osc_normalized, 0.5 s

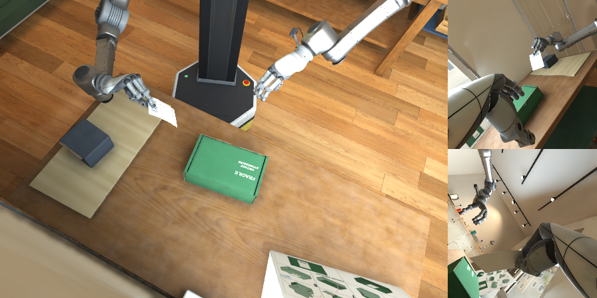R 678 -191 221, 56 76 -33, -14 48 86, 0, tips 17 42 134, 18 54 135, 7 49 67, -11 47 60. L 547 176 192, 23 -25 -94, -65 68 -34, 81, tips 11 -2 134, 25 -99 135, 6 -100 135, -11 -100 132. Base. Camera 1209 2 989, -46 5 -88, -7 99 9

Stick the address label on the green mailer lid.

[0.001, 0.004, 0.000, 0.000, 0.000, 0.000, 1.00, 0.000, 0.000, 0.000, 0.000, 0.000, 0.000, 0.000, 0.000, 0.000, 0.000, 0.000, 0.000, 0.001, 0.003, -0.001, 0.000, 0.000, 0.000, -0.58, 0.000, 0.000, 0.000, 0.000, 0.000, 0.000, 0.000, 0.000, 0.000, 0.000, 0.000, 0.000, 0.256, 0.952, -0.239]
